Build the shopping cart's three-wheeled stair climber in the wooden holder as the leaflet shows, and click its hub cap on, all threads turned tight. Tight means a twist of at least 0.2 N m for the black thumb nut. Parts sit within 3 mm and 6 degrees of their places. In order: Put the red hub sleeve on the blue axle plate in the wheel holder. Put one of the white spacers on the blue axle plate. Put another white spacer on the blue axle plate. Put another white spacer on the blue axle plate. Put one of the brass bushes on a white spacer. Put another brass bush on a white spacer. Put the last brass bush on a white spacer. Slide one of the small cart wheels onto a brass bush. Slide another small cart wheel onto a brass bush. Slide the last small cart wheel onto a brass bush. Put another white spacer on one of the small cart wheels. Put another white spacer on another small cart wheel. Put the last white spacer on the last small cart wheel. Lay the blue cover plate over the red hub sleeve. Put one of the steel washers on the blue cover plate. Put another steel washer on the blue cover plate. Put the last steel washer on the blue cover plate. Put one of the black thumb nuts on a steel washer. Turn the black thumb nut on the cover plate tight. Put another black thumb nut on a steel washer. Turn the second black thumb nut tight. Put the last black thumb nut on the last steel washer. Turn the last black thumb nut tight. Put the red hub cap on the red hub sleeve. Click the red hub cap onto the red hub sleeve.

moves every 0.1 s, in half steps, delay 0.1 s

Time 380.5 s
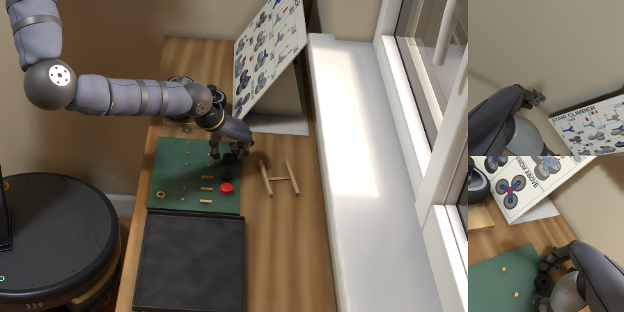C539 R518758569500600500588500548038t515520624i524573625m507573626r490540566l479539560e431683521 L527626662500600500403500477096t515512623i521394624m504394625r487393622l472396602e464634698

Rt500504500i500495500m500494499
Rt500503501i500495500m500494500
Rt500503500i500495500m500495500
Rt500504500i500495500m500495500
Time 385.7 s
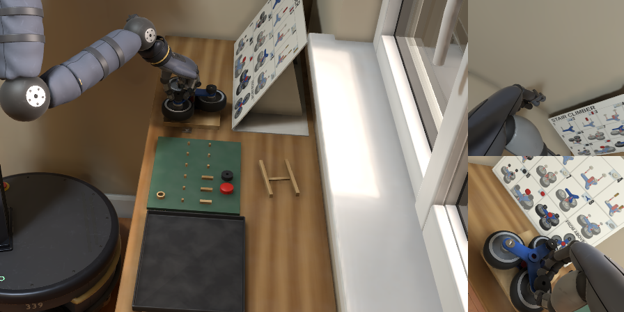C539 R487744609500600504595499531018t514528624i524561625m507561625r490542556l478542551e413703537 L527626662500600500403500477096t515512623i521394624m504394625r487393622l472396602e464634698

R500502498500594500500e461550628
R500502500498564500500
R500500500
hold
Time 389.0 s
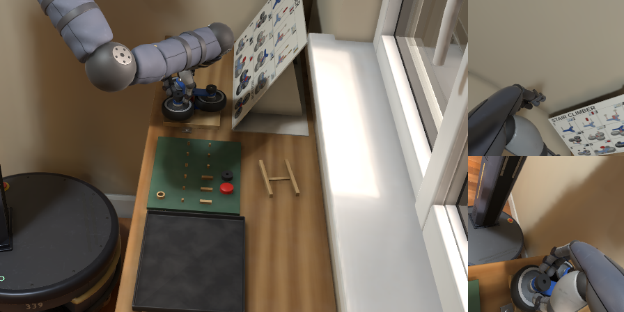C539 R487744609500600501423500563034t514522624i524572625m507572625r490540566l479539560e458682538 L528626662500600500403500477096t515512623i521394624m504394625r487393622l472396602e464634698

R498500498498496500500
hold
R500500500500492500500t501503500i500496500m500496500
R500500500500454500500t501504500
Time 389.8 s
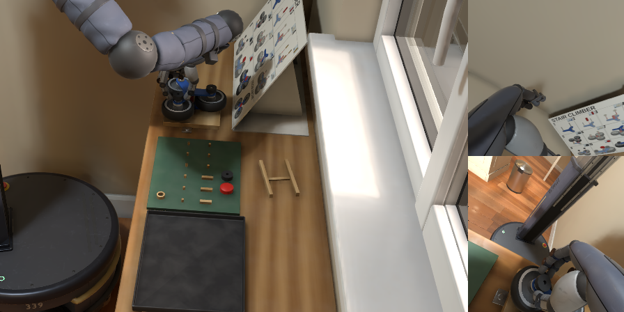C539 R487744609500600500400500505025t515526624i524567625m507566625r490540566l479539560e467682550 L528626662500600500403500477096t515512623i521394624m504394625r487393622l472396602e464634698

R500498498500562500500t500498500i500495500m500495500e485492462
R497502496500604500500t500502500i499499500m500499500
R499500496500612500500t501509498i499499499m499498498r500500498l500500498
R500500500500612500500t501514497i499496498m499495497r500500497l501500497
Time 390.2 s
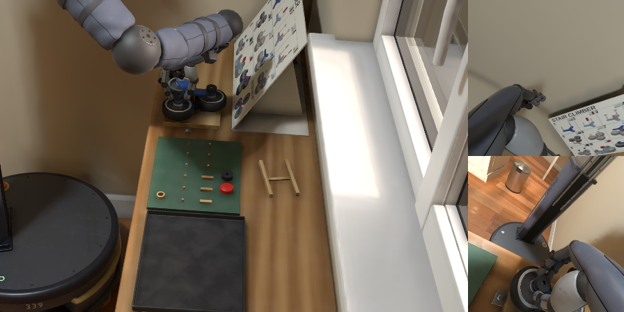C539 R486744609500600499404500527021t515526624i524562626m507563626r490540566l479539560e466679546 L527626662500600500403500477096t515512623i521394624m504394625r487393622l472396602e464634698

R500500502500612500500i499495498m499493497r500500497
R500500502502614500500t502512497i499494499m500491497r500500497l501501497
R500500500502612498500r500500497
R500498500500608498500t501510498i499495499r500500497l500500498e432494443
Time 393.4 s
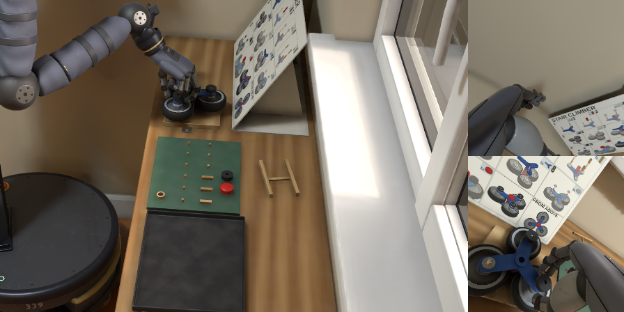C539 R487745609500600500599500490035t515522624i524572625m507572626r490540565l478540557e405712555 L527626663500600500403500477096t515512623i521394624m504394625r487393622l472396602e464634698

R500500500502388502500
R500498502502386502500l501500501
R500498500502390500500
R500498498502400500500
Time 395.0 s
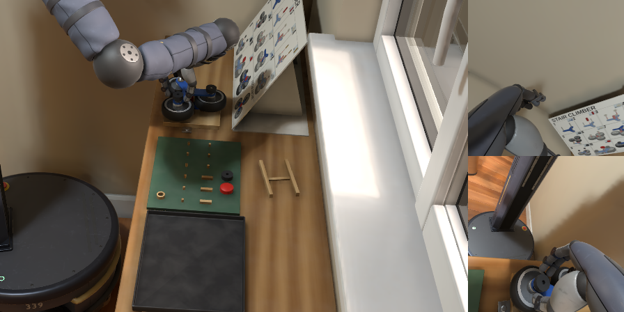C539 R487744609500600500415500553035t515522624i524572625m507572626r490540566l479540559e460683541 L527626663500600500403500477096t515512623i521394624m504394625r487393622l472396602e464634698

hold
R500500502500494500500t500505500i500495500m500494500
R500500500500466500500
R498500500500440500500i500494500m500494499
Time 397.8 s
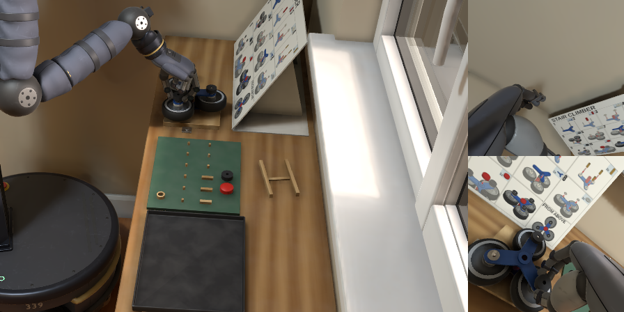C539 R487745609500600501599500488018t515529624i523562625m506563625r490542556l478542551e406712555 L527626662500600500403500477096t515512623i521394624m504394625r487393622l472396602e464634698

R500500500498510502500
R500500500
hold
hold
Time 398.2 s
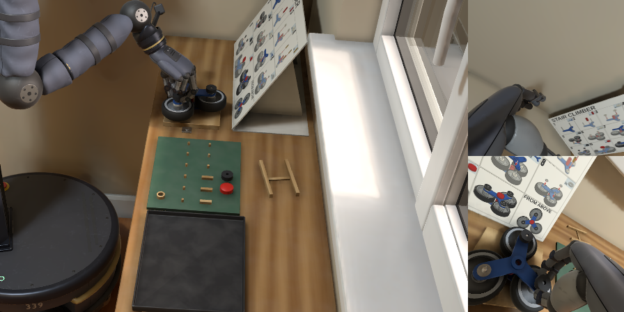C539 R487745609500600500595500470018t515529624i523562625m506563625r490542556l478542551e405714562 L527626662500600500403500477096t515512623i521394624m504394625r487393622l472396602e464634698

Rt501507498i500497499m500497498
Rt500499500i500499500m500499500
Rt500498500i500502500m500501500
Rt500497500i500503500m500503500
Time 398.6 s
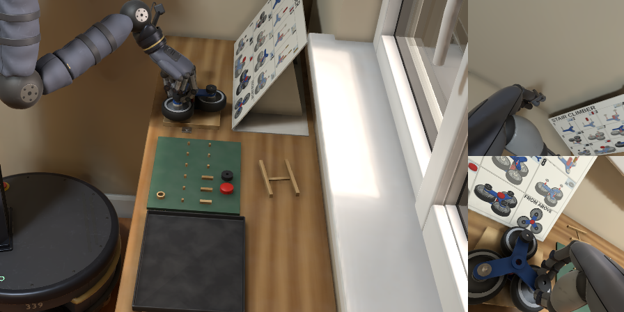C539 R487745609500600500595500470020t515528624i524562625m506563625r490542556l478542551e405714562 L527626662500600500403500477096t515512623i521394624m504394625r487393622l472396602e464634698

Rt500497500i500504500m500504500
Rt500495500i500507500m500507500r500499502l500499501
Ri500506500r500497503l500498504
Rt500498500r500499506l500499503
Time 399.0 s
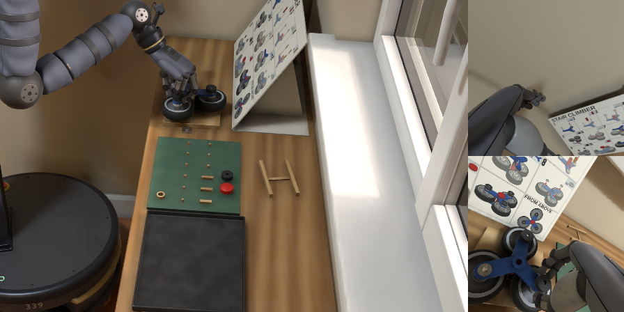C539 R487745609500600500595500470028t515524624i524567625m506568625r490542557l478541551e405714562 L527626662500600500403500477096t515512623i521394624m504394625r487393622l472396602e464634698

Ri500502500m501501500r500499504l501499505
Rr500500503
R500500500500476500500r500500502l501499504
R500500500500432500500r500500502l500500502
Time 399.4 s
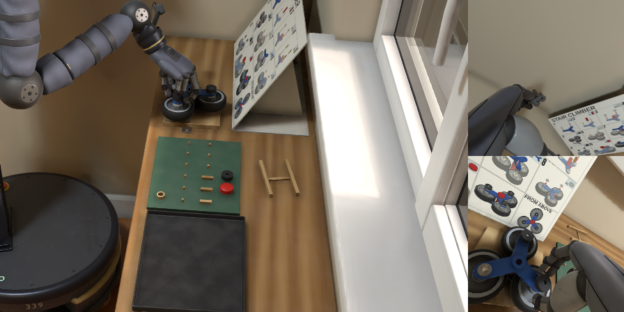C539 R487745609500600500595500470034t515522624i524572625m506571625r490540562l479540557e405714562 L527626662500600500403500477096t515512623i521394624m504394625r487393622l472396602e464634698

R500500498500400500500r500500502l500500502e542442363
R500500498502388500500r500500502
R500500500502386500500r500500502
R500498502502386500500
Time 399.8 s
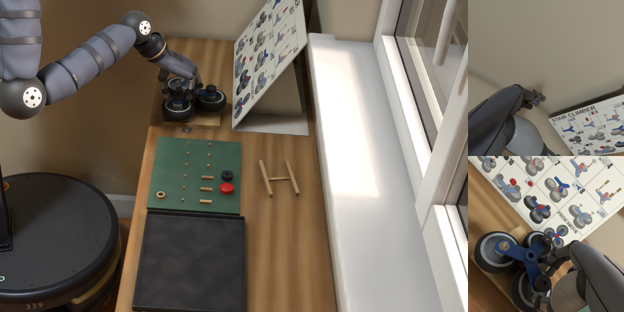C539 R487745609500600499595501532034t515522624i524572625m507571625r490540565l479539559e413704539 L527626662500600500403500477096t515512623i521394624m504394625r487393622l472396602e464634698

R500496500502392500500
R502496498502402500500
R501498496502410502500
R502498498502410502500
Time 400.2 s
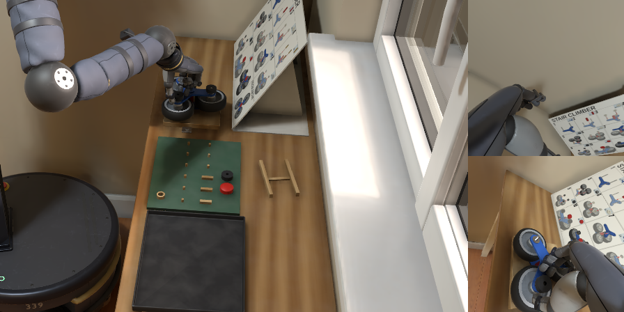C539 R486745609500600499544501590034t515522624i524572625m507571625r490540566l479539560e433684522 L527626663500600500403500477096t515512623i521394624m504394625r487393622l472396602e464634698

R502498500502406502500
R500498502502400500500
R500500502500394500500
R500500502500390500500
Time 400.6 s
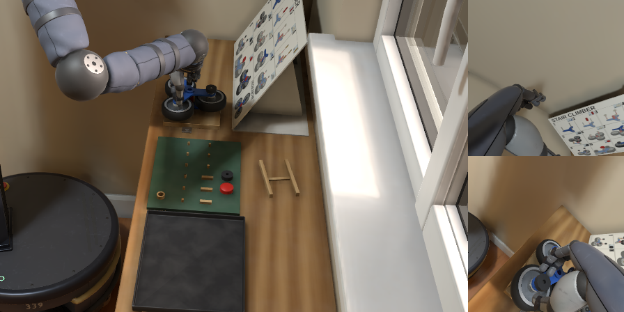C539 R487745609500600500477500597034t515522624i524572625m507571625r490540566l479539560e447681526 L527626662500600500403500477096t515512623i521394624m504394625r487393622l472396602e464634698

R500498502500388502500
R500498500500416502500
R500498500498460500500
hold
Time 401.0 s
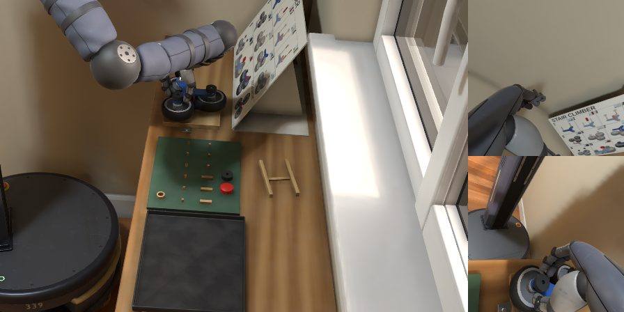C539 R487744609500600501418499557034t515522624i524572625m507571625r490540566l479539560e459683540 L528626663500600500403500477096t515512623i521394624m504394625r487393622l472396602e464634698

hold
hold
hold
R500502502500454500500t500505500i500496500m500495500
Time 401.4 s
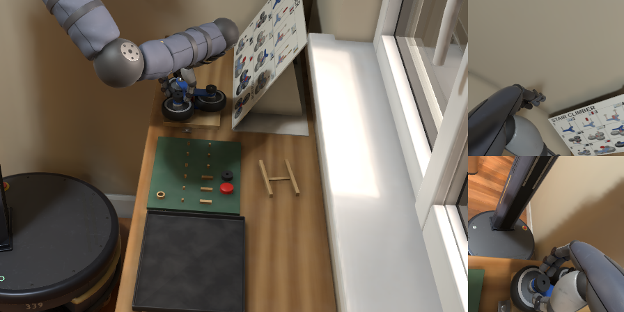C539 R487744609500600500415500553034t515522624i524572625m507571625r490540566l479539560e460683541 L527626662500600500403500477096t515512623i521394624m504394625r487393622l472396602e464634698

R500502500500408500500
R501498504500388500500i500496500m500495500e554486569
R503498504498402500500t500504500i500496500m500495500e558462553
R502498500498478500500i500496500m500495500e532464510
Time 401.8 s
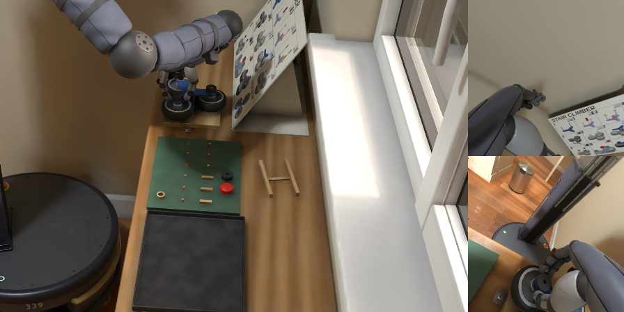C539 R487745609500600501400500503026t515526624i524568625m507567625r490540566l479539560e467681550 L527626662500600500403500477096t515512623i521394624m504394625r487393622l472396602e464634698

R499500496500564500500t500504500i500495500m500495500
R497502496500606500500t500504500i500501500m500499500
R499500496500614500500t501503499i500499499m500498499
R500500498500614500500t503508498i499497499m499496498r500501498l500500498
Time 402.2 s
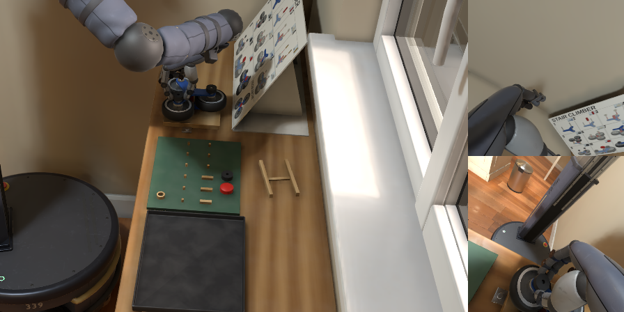C539 R487745609501600500403501525020t513528625i524565626m507563626r490540566l479539560e467678546 L527626663500600500403500477096t515512623i521394624m504394625r487393622l472396602e464634698

R498500500502614502500t504513496i499493498m499493497r500500497
R498500500502614500500t504514496m499493497r500500497l501500497
R498500498500614500500i499494498r500500497
R498500498500608500500r500500497l501501498
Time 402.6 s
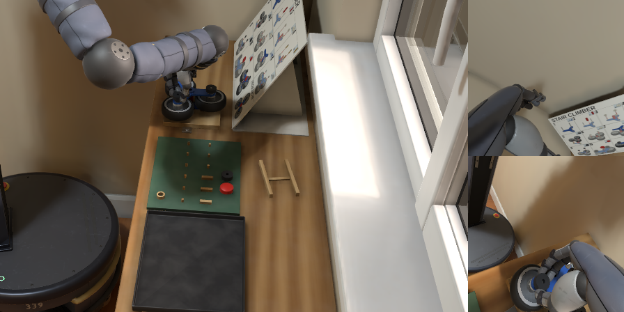C539 R487745609500600499453501588018t514530624i524564625m506562625r490540563l479539557e455677530 L528626663500600500403500477096t515512623i521394624m504394625r487393622l472396602e464634698

R498500500502600500500r500500497l500500498e437500456
R496500503502596500500i499493499r500500497l500500498e420534477
R497500505502596500500e397572502
R497500505502600498500r500501497l500501498e389592527
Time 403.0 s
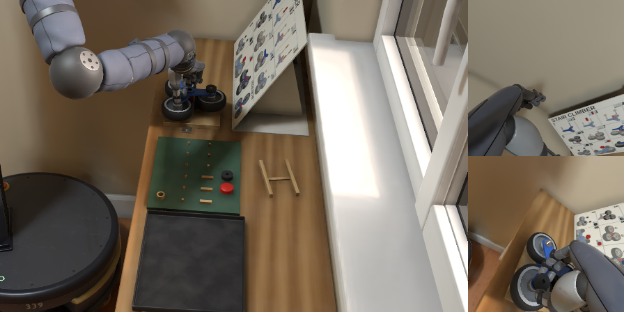C539 R487745609499600499525501597017t514530624i523564625m506561625r490540560l479540555e441678521 L528626662500600500403500477096t515512623i521394624m504394625r487393622l472396602e464634698

R496500503500608498500
R498500502500614498500
R500500502500616500500t505514496i499495498r499501499l500501498
R500500502500616500500
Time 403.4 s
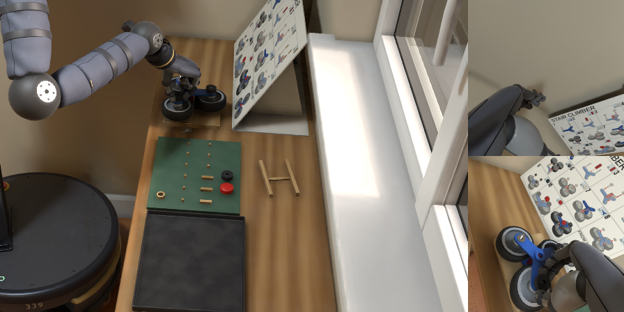C539 R487745609500600500585500553017t513529624i523563625m506561625r490541557l479541553e419698531 L527626662500600500403500477096t515512623i521394624m504394625r487393622l472396602e464634698

R500500502498616498500
R500500502498600498500t505514496m500495498r500501499
R500498502500556498500
R500500502500520500500
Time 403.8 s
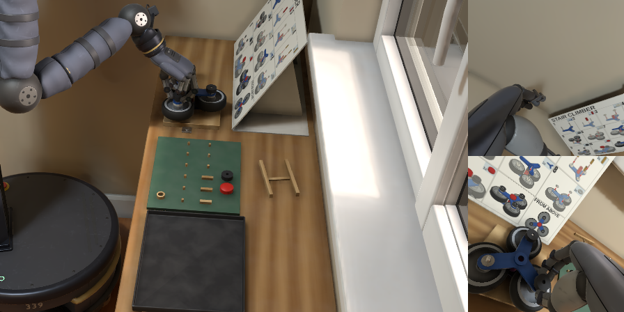C539 R487745609500600500597500477017t513529624i523563625m506561625r490542557l478541551e405713559 L527626662500600500403500477096t515512623i521394624m504394625r487393622l472396602e464634698

hold
hold
hold
Rt503509498i500496499m500496499
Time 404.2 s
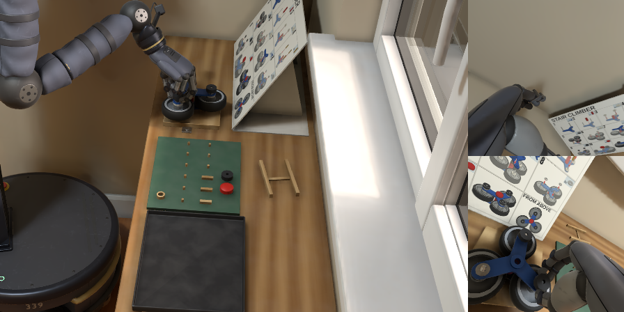C539 R486745609500600500595500469018t514530624i523563625m506561625r490542556l478541551e405714563 L527626662500600500403500477096t515512623i521394624m504394625r487393622l472396602e464634698

Rt501502500i500499500m500499500
Rt500499500i500501500m500501500
Rt500498500i500503500m500502500
R500500502t500497500i500504500m500504500
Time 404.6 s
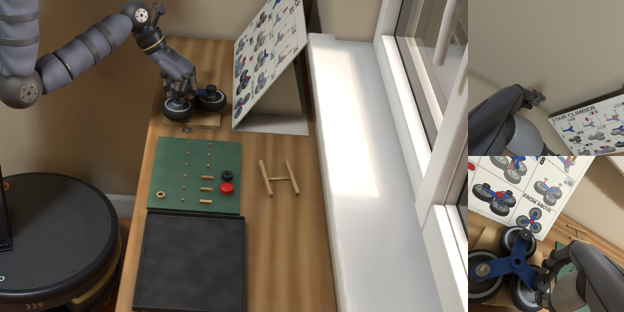C539 R487745609500600500595500469020t513528624i523565625m506562625r490542556l478541551e405714563 L527626662500600500403500477096t515512623i521394624m504394625r487393622l472396602e464634698

Rt501495500i500506500m500507500r500500501l500500501
Rt502495500m500508500r500500503l500500503
Rr500499503l500499503
Rm501503500r500498507l501498505
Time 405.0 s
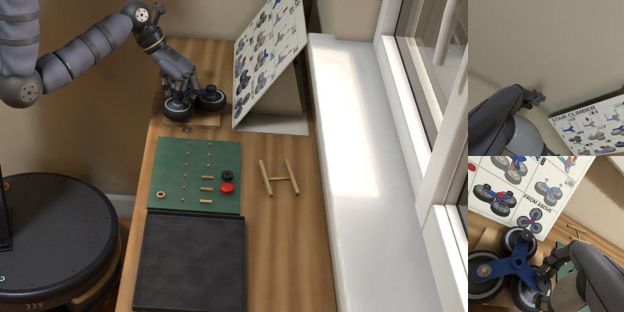C539 R487745609500600500595500469033t514523624i523570625m506570625r490542558l478541553e405714563 L527626663500600500403500477096t515512623i521394624m504394625r487393622l472396602e464634698

Ri500501500l500499503
R500500500500486500500r500500504l500500503
R500500500500444500500r500500502l500500502
R500500500500406500500r500500502
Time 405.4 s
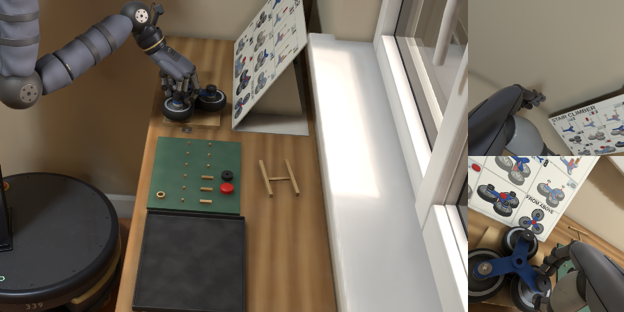C539 R487745609500600500597500477035t515522624i523572625m506572625r490540564l478540557e405714562 L527626663500600500403500477096t515512623i521394624m504394625r487393622l472396602e464634698

R500500498500390500500e559428355
R500498498502388500500l501500501
R500498500502386500500
R500498502502390502500
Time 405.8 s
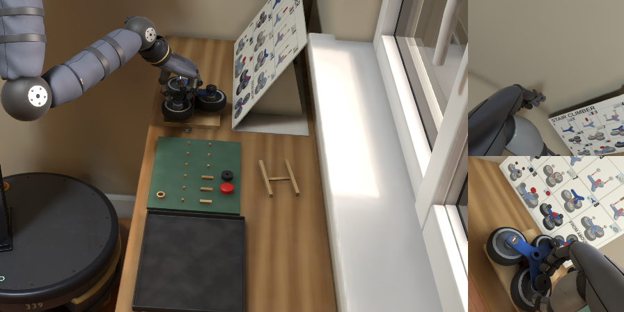C539 R486745609500600499585501553035t515522624i523572625m507572625r490540566l479540559e416701535 L527626662500600500403500477096t515512623i521394624m504394625r487393622l472396602e464634698

R502498498502400502500l500499501
R501498496502408500500
R502498498502408500500
R502498500502408502500
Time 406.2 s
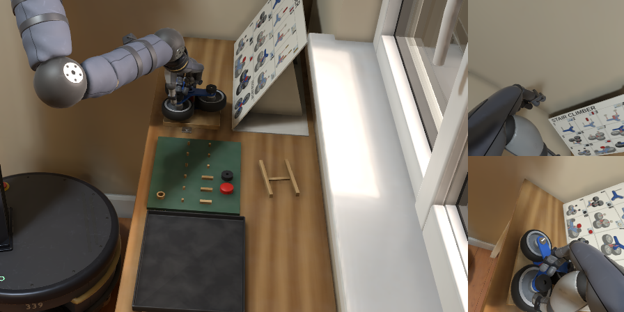C539 R486745609500600499528501596035t515522624i523572625m507572625r490540566l479539560e436683522 L527626662500600500403500477096t515512623i521394624m504394625r487393622l472396602e464634698

R502498500502404502500
R500498502502396500500
R500498502500390500500
R500498502500388502500
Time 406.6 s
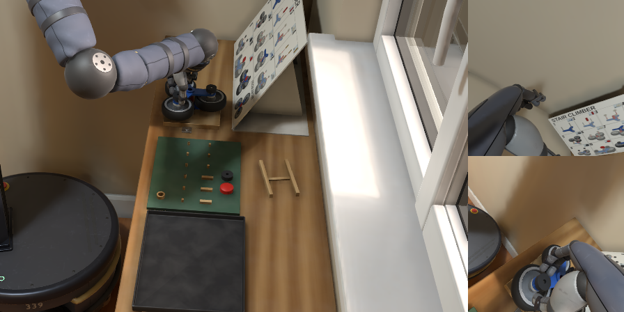C539 R487745609501600500456500590035t515522624i523572625m507572625r490540566l478539560e448681528 L527626662500600500403500477096t515512623i521394624m504394625r487393622l472396602e464634698

R500498500500404502500
R500498500500446500500
R500500500498482500500
hold
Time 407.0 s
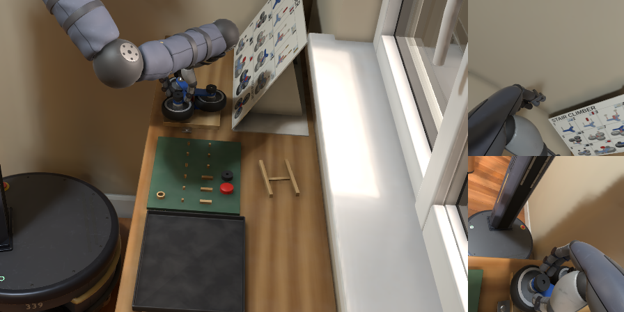C539 R487745609500600501416500554035t515522624i523572625m507572625r490540566l478539560e459683540 L528626663500600500403500477096t515512623i521394624m504394625r487393622l472396602e464634698

hold
hold
R500500502500456500500t500502500i500499500m500498500
R500500502500408498500t500504500i500496500m500495500
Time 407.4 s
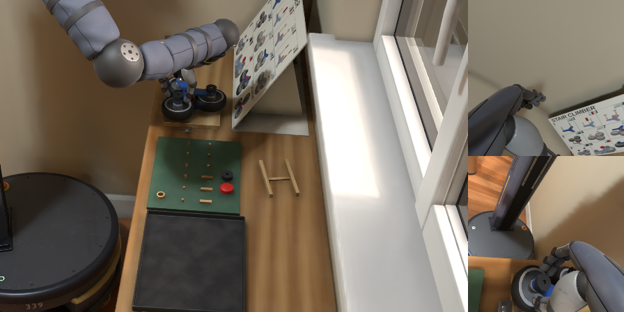C539 R487745609500600500414500551035t515522624i523572625m507572625r490540566l478539560e460683541 L527626662500600500403500477096t515512623i521394624m504394625r487393622l472396602e464634698

R501498504500388498500e554486567
R500498502500402500500t500504500i500496500m500495500e558462553
R500498500498478500500t500503500i500496500m500495500e531462508
R499500496498562500500t500503500i500496500m500495500
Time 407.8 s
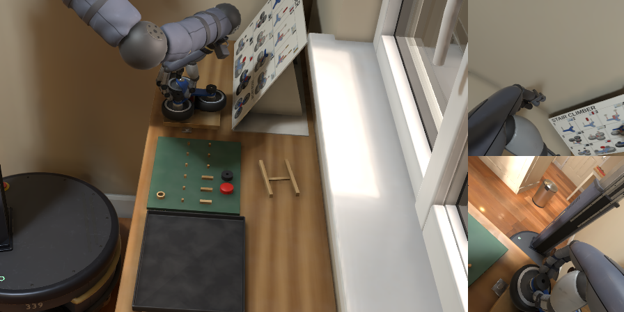C539 R487744610500600500401501484025t515526624i523567625m507566625r490540566l478539560e470679553 L528626663500600500403500477096t515512623i521394624m504394625r487393622l472396602e464634698

R499502496500606500500t500503500i500501500m500499500
R502500498502614500500t500503500m500501500
R500500500502614500500t501501500i500499500m500498499
R498500502502612500500t502506499i500495499m499494498r500500498l500501499
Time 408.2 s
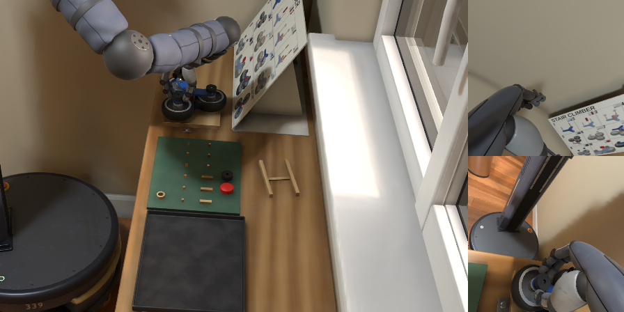C539 R487745609501600499416501555023t514528624i523568625m507566626r490540566l478539560e464678542 L527626662500600500403500477096t515512623i521394624m504394625r487393622l472396602e464634698

R500498500500612500500t502511497i499492498m499491497r500500497l501500497
R500498498500612500500t502513496r500500497l501501497
R498500500502608500500t502513496i499493498m500494498r500500497
R498498502502602500500r500500497l501500498e428514459
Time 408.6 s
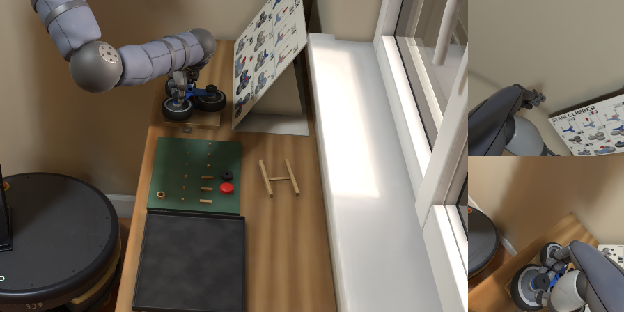C539 R487745609500600498482501598018t514530624i523565625m506562625r490540563l479540557e451676526 L527626662500600500403500477096t515512623i521394624m504394625r487393622l472396602e464634698

R499498504502598498500r500500497l500500498e407552485
R499498504502600498500i499494499r500500497l500500498e390578509
R498498502500606498500
R498498502500610500500t504514496r500501497l500501498e393596559
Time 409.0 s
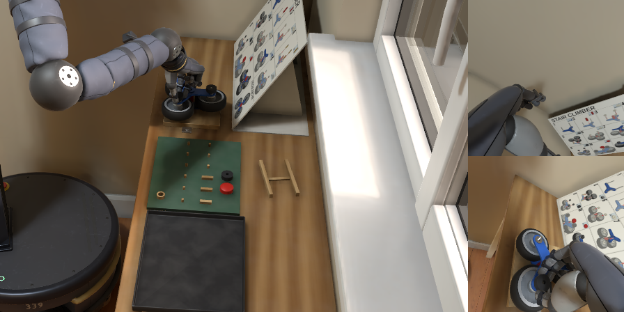C539 R487745609499600500552501585018t513529624i523563625m506561625r490540560l479540554e433685522 L527626662500600500403500477096t515512623i521394624m504394625r487393622l472396602e464634698

R500498502500614498500
R500498502500616498500
R500498502498616498500t505514496r500501499l500501498
R500500502498614500500e444566653
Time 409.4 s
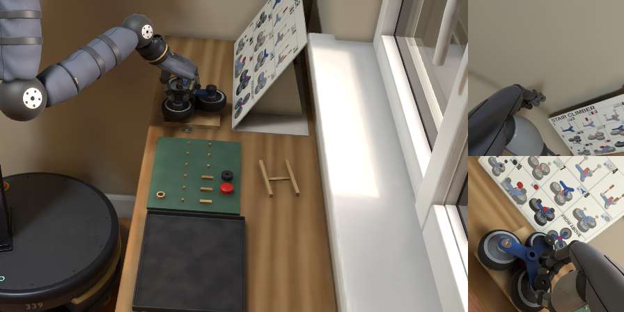C539 R487745609499600501598500520018t513529624i523563625m506561625r490541557l478541552e412705539 L527626662500600500403500477096t515512623i521394624m504394625r487393622l472396602e464634698

R500500502498590500500
R500498502498546498500r499501499
R500500502
R500500502500502500500
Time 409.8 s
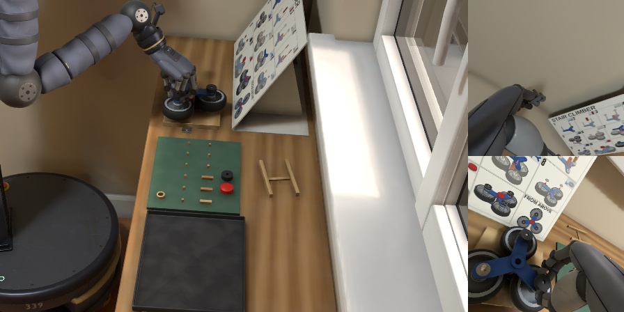C539 R487745609500600500595500469018t513529624i523563625m506561625r490542556l478542551e404714563 L527626663500600500403500477096t515512623i521394624m504394625r487393622l472396602e464634698

hold
Rt506514496r500501500
Rt503507498i500497499m500497499
Rt499500500i500499500m500499500r500499500
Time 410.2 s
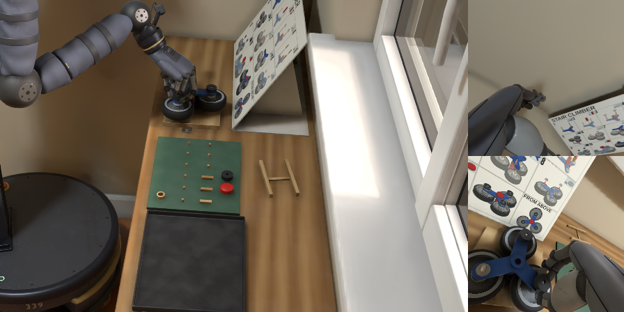C539 R487745609500600500595500469018t514529624i523563625m506561625r490543556l478542551e404714563 L527626662500600500403500477096t515512623i521394624m504394625r487393622l472396602e464634698

Rt500499500i500501500m500502500r500499500
Rt500498500i500503500m500503500
Rt501497500i500504500m500504500
Rt501494500i500506500m500508500r500499502l500499501
